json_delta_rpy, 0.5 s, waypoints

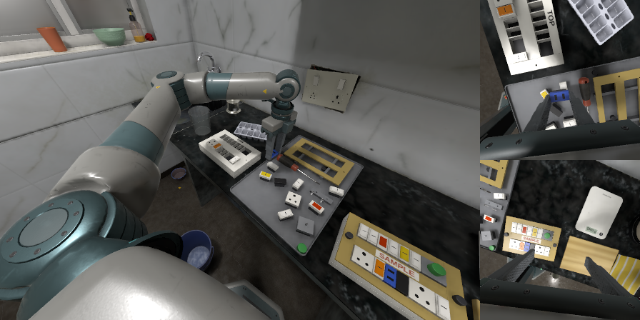R 440 -383 1089, 0 0 -100, 0 -100 0, 128. L 586 190 952, 0 0 -100, 96 -28 0, 45. Base. Camera 123 43 1384, 59 39 -71, 55 -84 0

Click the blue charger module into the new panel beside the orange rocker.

{"right": {"position": {"x": -0.2, "y": 0.9, "z": 0.5}, "rotation": {"roll": -0.1, "pitch": 0.1, "yaw": 0.0}}, "left": {"position": {"x": -40.4, "y": 217.9, "z": -4.8}, "rotation": {"roll": -0.1, "pitch": 0.1, "yaw": 3.1}, "grip": 0.28}}
